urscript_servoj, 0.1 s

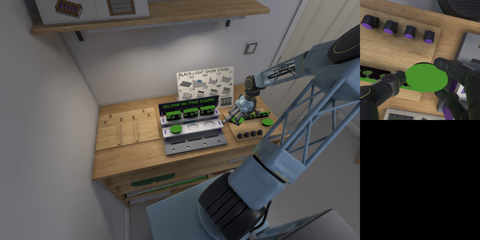R joints 77 47 40 110 -45 41 -98, 492 -447 982, 0 2 -100, 2 100 2, 140, tips 0 -37 175, 30 33 179, 0 126 155, -30 40 179. Torso joints 634. Base. Camera 10 173 1781, 59 -25 -77, -38 -92 0
servoj([1.3381, 0.8272, 0.7021, 1.9116, -0.7910, 0.7206, -1.7162])
rq_move(21)
set_thumb([0.000, -0.037, 0.175])
set_index([0.030, 0.033, 0.179])
set_middle([0.000, 0.126, 0.155])
set_ring([-0.030, 0.040, 0.179])
set_torso([0.634])
set_base([0.000, 0.000, 0.0000])

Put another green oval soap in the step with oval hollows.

servoj([1.2819, 0.7840, 0.7188, 1.9699, -0.7777, 0.7082, -1.6323])
rq_move(46)
set_thumb([0.000, -0.015, 0.169])
set_index([0.030, 0.019, 0.175])
set_ring([-0.030, 0.025, 0.176])
set_base([0.000, 0.000, -0.0001])
